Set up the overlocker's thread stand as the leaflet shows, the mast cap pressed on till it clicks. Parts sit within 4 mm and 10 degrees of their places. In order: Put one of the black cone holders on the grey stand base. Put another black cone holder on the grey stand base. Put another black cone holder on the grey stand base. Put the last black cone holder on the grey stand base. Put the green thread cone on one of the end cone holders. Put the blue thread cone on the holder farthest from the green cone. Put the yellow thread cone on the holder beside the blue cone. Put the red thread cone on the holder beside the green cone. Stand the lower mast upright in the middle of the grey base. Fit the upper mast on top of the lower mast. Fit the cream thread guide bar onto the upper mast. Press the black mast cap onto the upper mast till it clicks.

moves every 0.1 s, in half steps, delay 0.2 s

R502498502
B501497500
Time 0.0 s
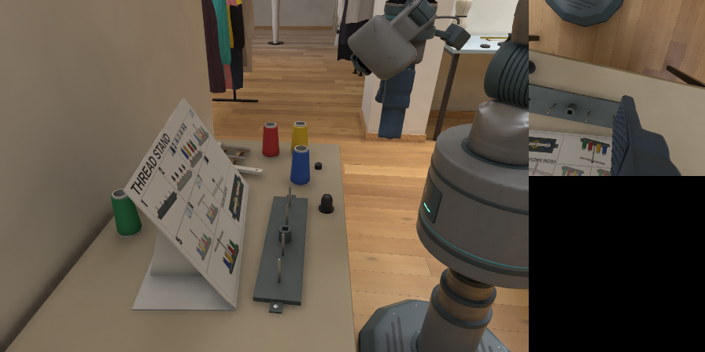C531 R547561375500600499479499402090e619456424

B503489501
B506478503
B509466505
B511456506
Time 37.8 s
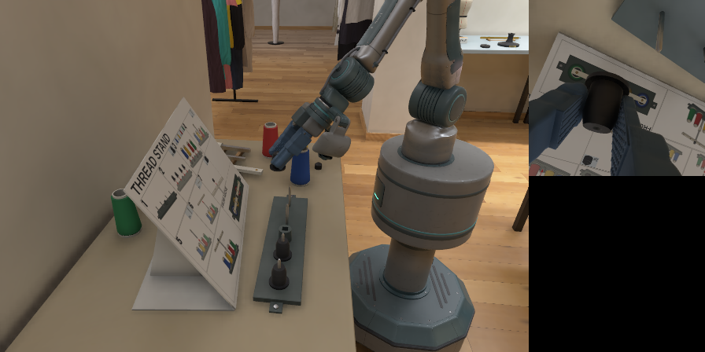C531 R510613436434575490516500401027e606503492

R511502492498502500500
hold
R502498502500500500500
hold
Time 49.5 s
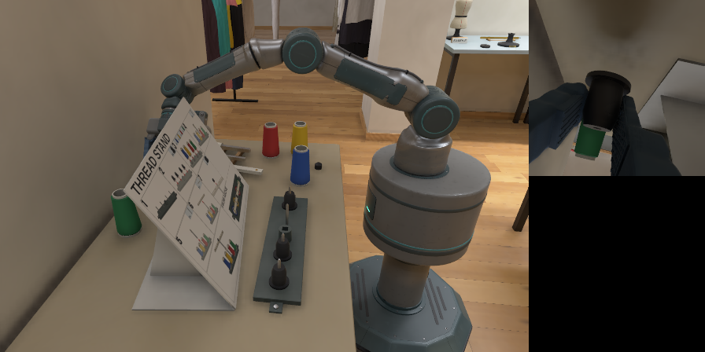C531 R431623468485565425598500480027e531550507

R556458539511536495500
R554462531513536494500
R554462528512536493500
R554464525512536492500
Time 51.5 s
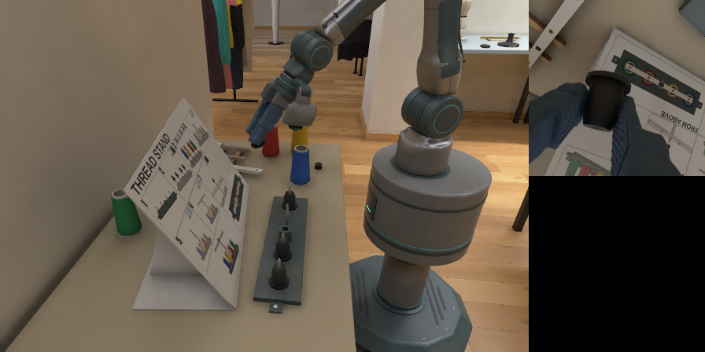C531 R494603454444582491519502402027e604499490

R526524415497510516500
R529526407497510520500
R534524401495510522500
R540524402494508521500
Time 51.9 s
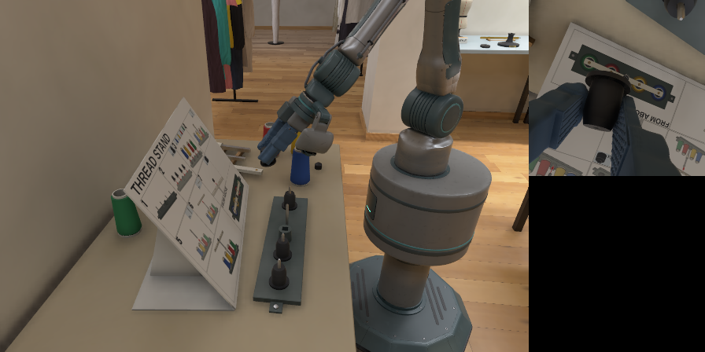C531 R499608437435576497510504401027e601500482

R540522413492508517500
R532516436495506514500
R522510459496504510500
R513502482
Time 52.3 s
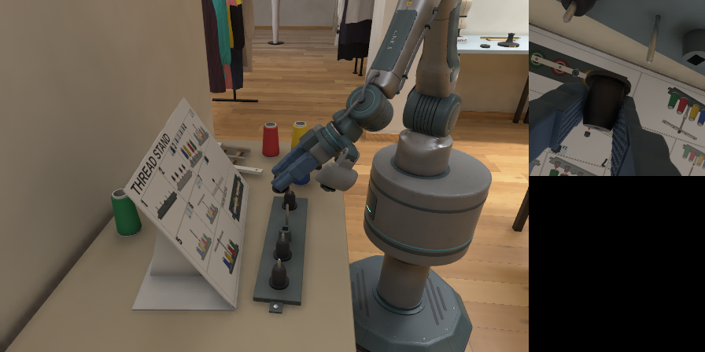C531 R507613417425566499503502400027e598504469

hold
hold
hold
hold
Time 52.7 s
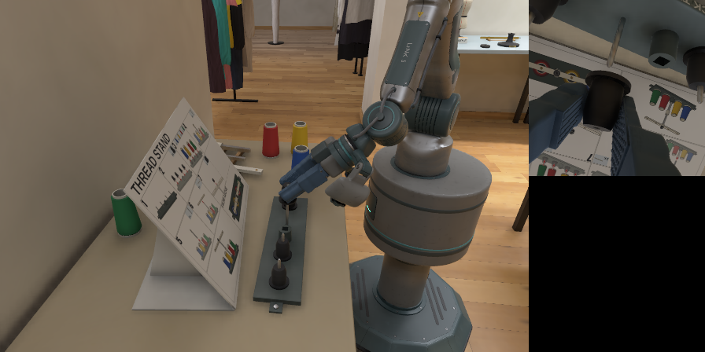C531 R509614414423564499502500400027e598504467

R500508506498500500500
R502520508496500500500
R502524508496500500500
R504522504
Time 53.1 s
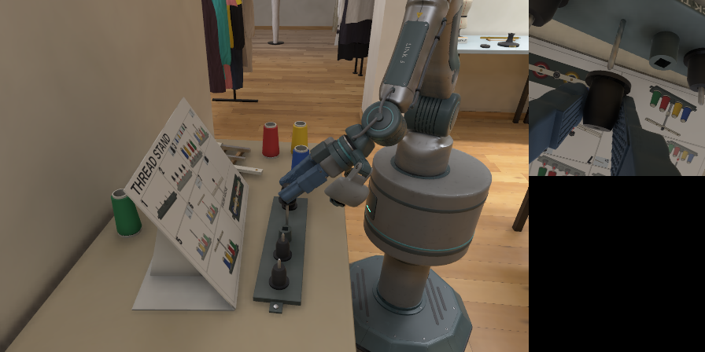C531 R509617414423564498502499400027e597505466

R502528502
R502538500
R502548502
R504552502
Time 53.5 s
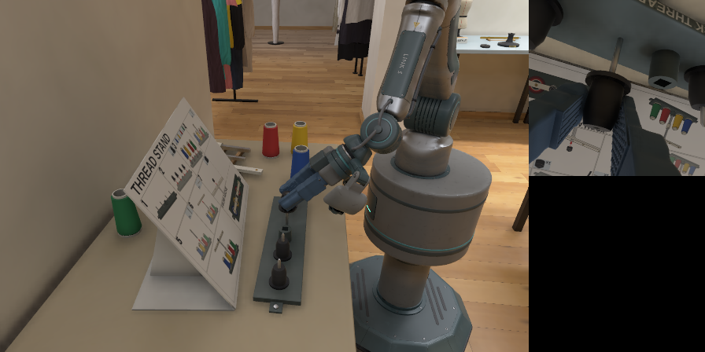C531 R509623415423564498501498400027e594507463

R502544502
R502530502
R502512502
hold
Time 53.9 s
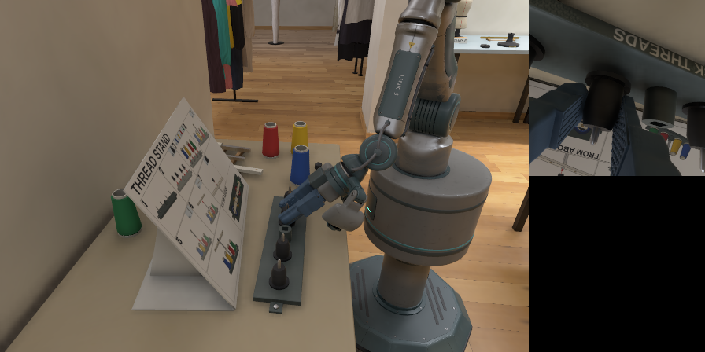C531 R509633415423564498501498400027e589511456

hold
R502498500500500500513
hold
hold
R502498502
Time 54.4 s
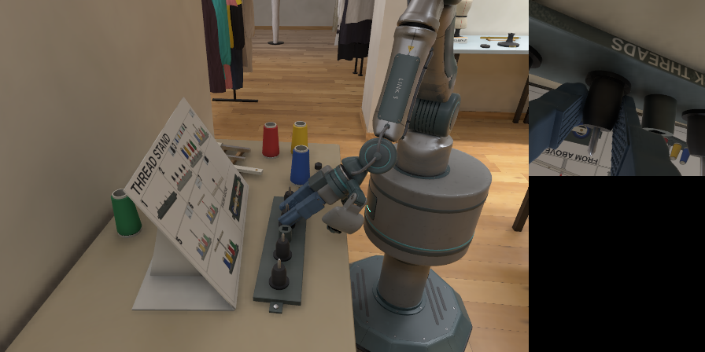C531 R509633415423564498502498400035e589511456

hold
hold
R516486500
R530472496
R548458497500498500500
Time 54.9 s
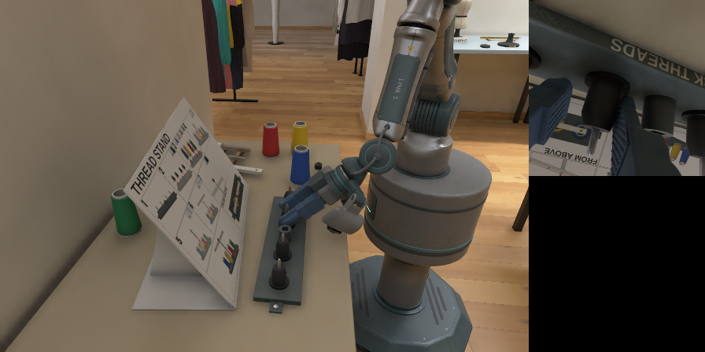C531 R509633415423564498502498400040e590511456

R552452501500498498500
R536450515500494494500
R507452530502490490532
R478448553502494488500
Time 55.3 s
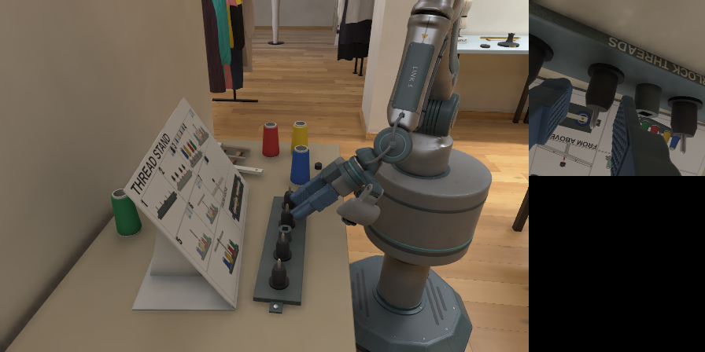C531 R518625414424565497503498400040e598505464

R462442568501500488500
R454436577501504488500
R453438579501504490500
R451438579500506492500
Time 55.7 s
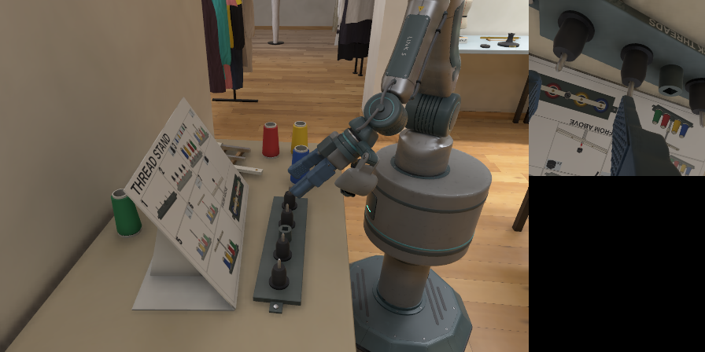C531 R513614425430571495506499400072e604500480

R450440580500508492500
R451440580500508490500
R450440579500506490500
R449440578500506492500
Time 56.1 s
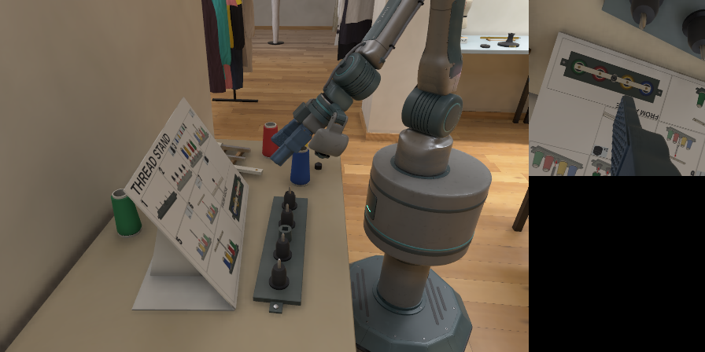C531 R503602441435576497502498400072e608498489

R450440578500506492500
R449440579500504490500
R448440577500504490500
R448440577500504492500
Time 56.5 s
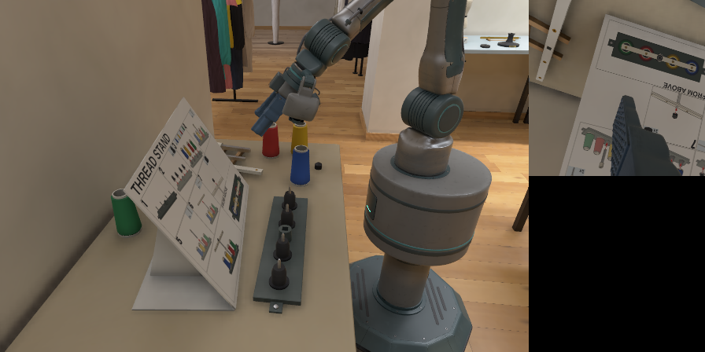C531 R492590457440580499498497400072e609498493

R451442578500504492500
R449440578498502492500
R448440577498502492500
R448440577498502492500
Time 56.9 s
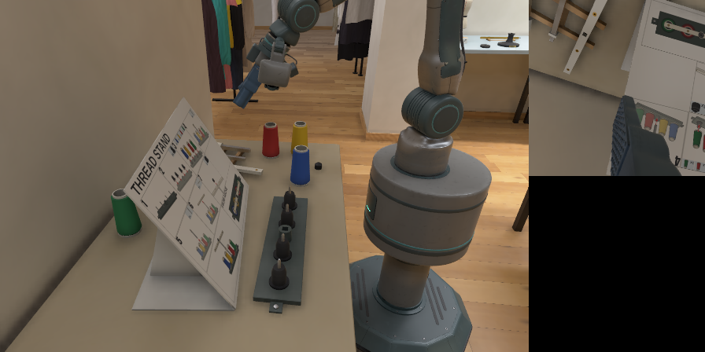C531 R481578473445584499496496400072e604499494

R450440577498502492500
R452442575498502492500
R454446571498500494500
R465458554498500496500
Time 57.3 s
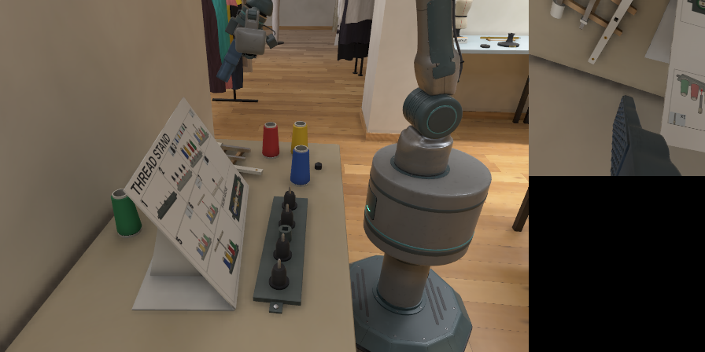C531 R470566489451587497495494400072e594501496

R476470537498500496500
R489482517
hold
hold
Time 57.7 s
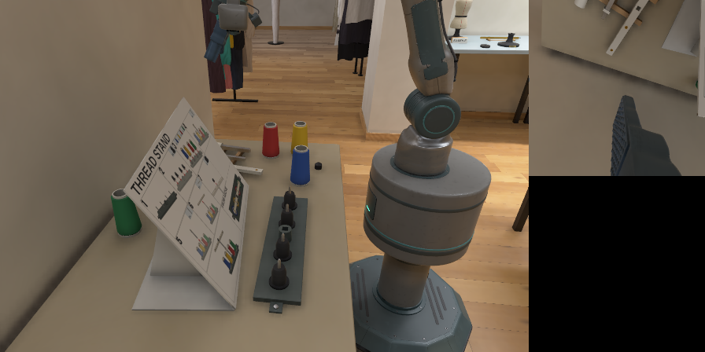C531 R463559499455589495495492400072e587503498

R504498500
hold
B501505500
B502514500
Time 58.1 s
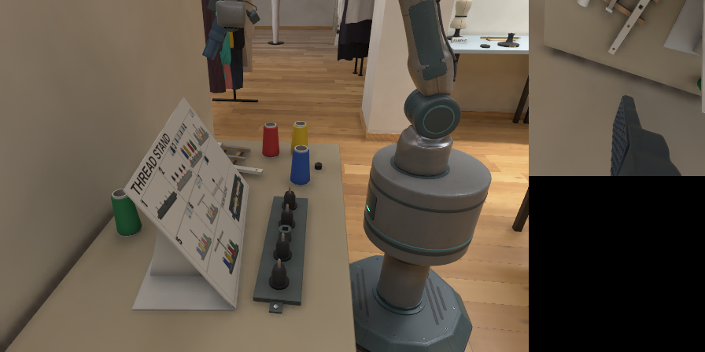C531 R462559499454589496495492400072e587503498

B503526500
B505536500
B506545500
B508553500
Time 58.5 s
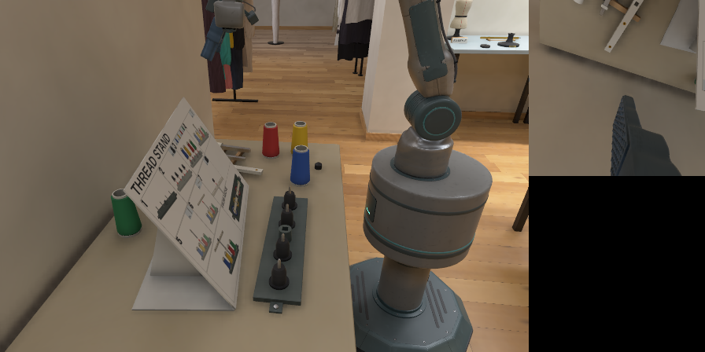C531 R461558493454589495495492400072e584503489

B508560499
B509566499
B509569499
B510571500
